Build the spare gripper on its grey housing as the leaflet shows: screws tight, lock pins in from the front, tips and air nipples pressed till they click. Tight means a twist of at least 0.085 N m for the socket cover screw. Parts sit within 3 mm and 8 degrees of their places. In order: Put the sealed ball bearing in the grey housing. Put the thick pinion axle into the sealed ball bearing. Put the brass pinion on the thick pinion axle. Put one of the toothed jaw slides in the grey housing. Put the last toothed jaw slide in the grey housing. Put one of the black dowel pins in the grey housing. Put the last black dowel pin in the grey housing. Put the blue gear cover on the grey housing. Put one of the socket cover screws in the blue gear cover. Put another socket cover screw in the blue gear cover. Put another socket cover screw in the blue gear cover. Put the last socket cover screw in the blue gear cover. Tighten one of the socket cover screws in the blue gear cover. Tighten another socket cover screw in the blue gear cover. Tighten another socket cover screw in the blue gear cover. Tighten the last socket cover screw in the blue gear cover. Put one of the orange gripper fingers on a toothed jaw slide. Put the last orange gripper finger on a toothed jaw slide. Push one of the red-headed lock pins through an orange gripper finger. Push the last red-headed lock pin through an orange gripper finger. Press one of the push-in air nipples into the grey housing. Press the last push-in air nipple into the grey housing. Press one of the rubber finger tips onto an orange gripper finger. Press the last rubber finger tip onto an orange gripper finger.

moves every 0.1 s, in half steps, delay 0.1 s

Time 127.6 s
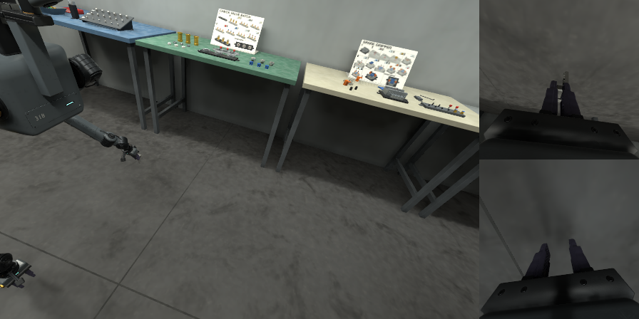C539 R290799345500600504468504405039e308657327 L350765547517590539405506529012e275656507

R420490489496504501500e449498505
R440490492496502501500
R459492495
R475494496
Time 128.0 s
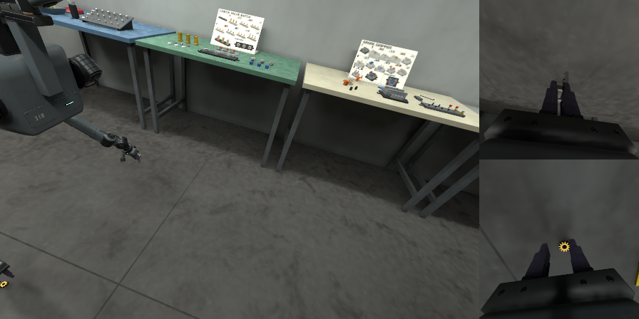C539 R271796342500600501465501406039e298657328 L349765547517590539405506529012e275656507

R487498499
R496500501
R498500501
hold
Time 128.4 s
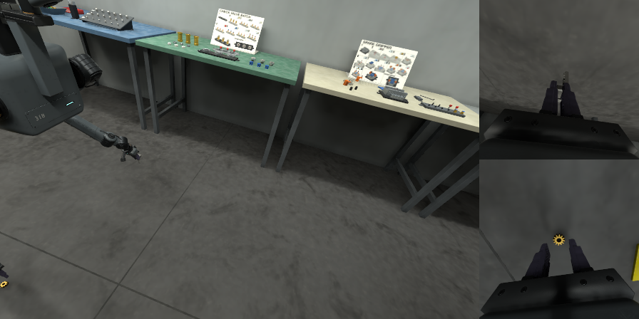C539 R268796342500600501465501406039e296657329 L350765547517590539405506529012e275656507

hold
R501510502498502501500
R501518502
R500524503
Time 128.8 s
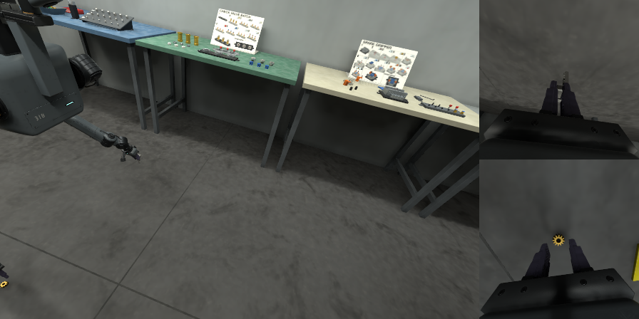C539 R268797342500600500464500407039e296657329 L350765547517590539405506529012e275656507

R498528501499500498500
R500528500
R500526500500500500500
R500520500
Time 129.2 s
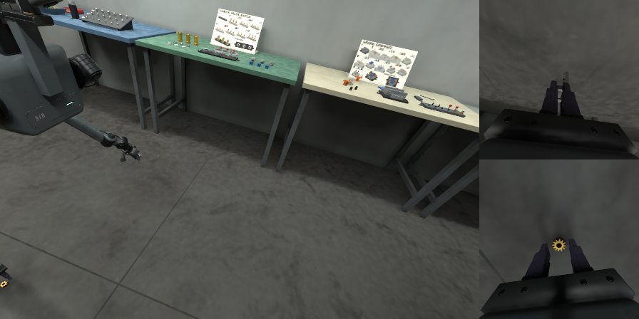C539 R268803342500600500464500407039e294662336 L350765547517590539405506529012e275656507

R503514500
R502508499
R499504498
hold
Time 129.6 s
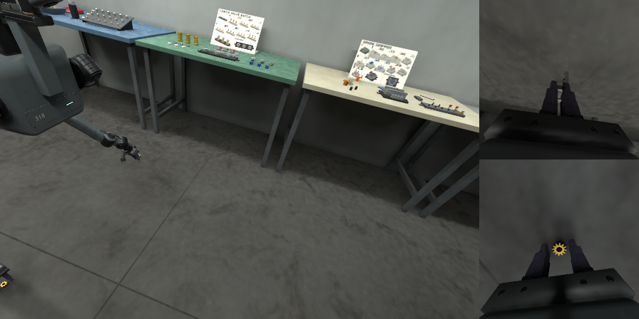C539 R268806342500600500464500407039e293665340 L350765547517590539405506529012e275656507

hold
hold
hold
R501500502500500500461
hold
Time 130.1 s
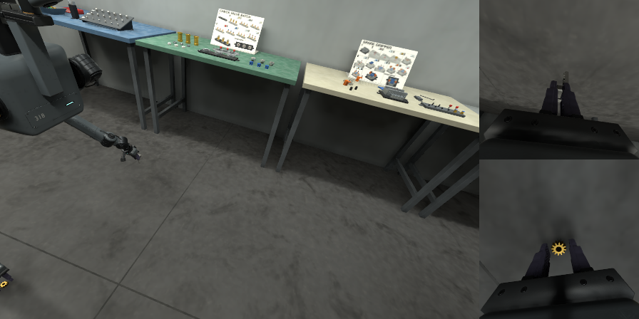C539 R268806342500600500464500407039e293665340 L350765547517590539405506529012e275656507

R500500500
hold
hold
hold
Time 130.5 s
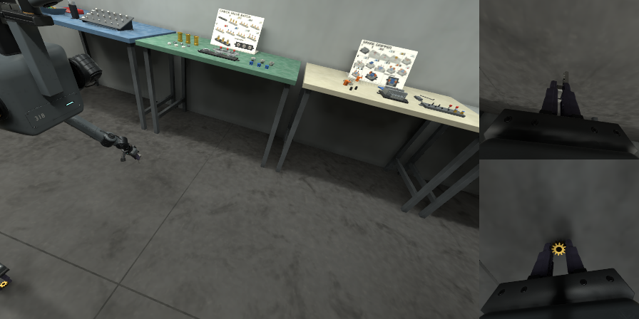C539 R268806342500600500464500407026e293665340 L350765547517590539405506529012e275656507

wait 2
R500486497 L514500492500506500500
R505474496500498500500 L530500483500514500500
R521470495500496500500 L549500469500520500500
R544472500500496500500 L564498458498528501500
